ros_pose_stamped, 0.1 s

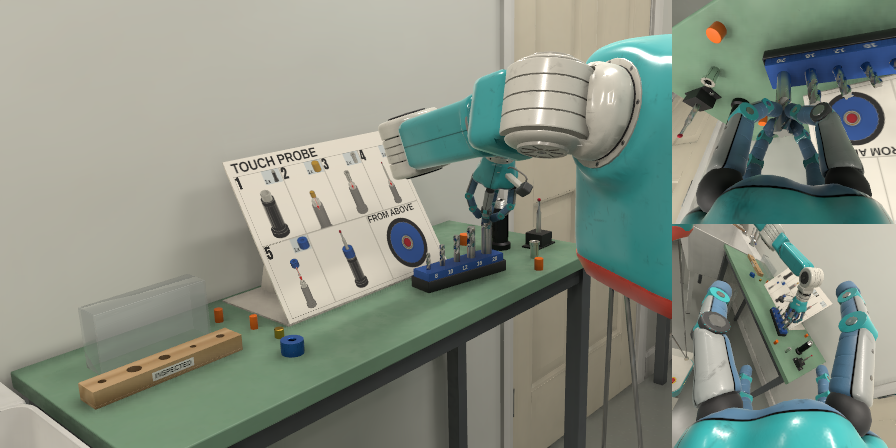R 378 -258 309, 16 97 -17, 97 -19 -14, 126, tips 0 -73 123, 72 0 123, 0 72 123, -72 0 123. L 585 111 114, 34 4 -94, -78 58 -25, 13, tips 0 10 122, 12 0 122, 0 -16 123, -15 0 123. Base. Camera -744 698 493, 94 -21 -26, -23 -97 -6
right_pose: {position: {x: 0.3785, y: -0.2575, z: 0.3093}, orientation: {x: -0.618, y: -0.452, z: -0.460, w: 0.450}}
right_gripper: {position: 0.1261}
right_thumb: {thumb_x: 0.0000, thumb_y: -0.0726, thumb_z: 0.1232}
right_index: {index_x: 0.0724, index_y: 0.0000, index_z: 0.1233}
right_middle: {middle_x: 0.0000, middle_y: 0.0724, middle_z: 0.1233}
right_ring: {ring_x: -0.0724, ring_y: 0.0000, ring_z: 0.1233}
left_pose: {position: {x: 0.5846, y: 0.1109, z: 0.1144}, orientation: {x: -0.455, y: 0.874, z: -0.059, w: 0.162}}
left_gripper: {position: 0.0135}
left_thumb: {thumb_x: 0.0000, thumb_y: 0.0104, thumb_z: 0.1220}
left_index: {index_x: 0.0116, index_y: 0.0000, index_z: 0.1220}
left_middle: {middle_x: 0.0000, middle_y: -0.0164, middle_z: 0.1227}
left_ring: {ring_x: -0.0147, ring_y: 0.0000, ring_z: 0.1227}
base: {forward: 0.0000, left: 0.0000, turn_left: 0.000}

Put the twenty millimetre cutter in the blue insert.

right_pose: {position: {x: 0.3781, y: -0.2575, z: 0.3094}, orientation: {x: -0.617, y: -0.452, z: -0.461, w: 0.450}}
left_pose: {position: {x: 0.5841, y: 0.1111, z: 0.1027}, orientation: {x: -0.455, y: 0.874, z: -0.058, w: 0.162}}
left_gripper: {position: 0.0005}
left_thumb: {thumb_x: -0.0010, thumb_y: -0.0096, thumb_z: 0.1081}
left_index: {index_x: -0.0174, index_y: -0.0030, index_z: 0.1000}
left_middle: {middle_x: -0.0040, middle_y: 0.0195, middle_z: 0.0937}
left_ring: {ring_x: 0.0213, ring_y: -0.0030, ring_z: 0.0927}
base: {forward: 0.0000, left: 0.0001, turn_left: 0.000}
